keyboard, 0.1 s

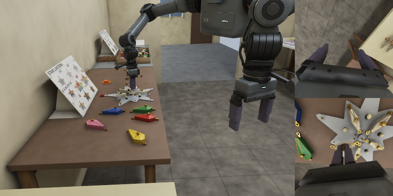R -108 458 1268, 0 100 0, -29 0 96, 12. L 271 301 522, 0 100 0, -93 0 -36, 94. Base. Camera 545, -1 39 92, 100 4 0

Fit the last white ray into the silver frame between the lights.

R> f7 x12
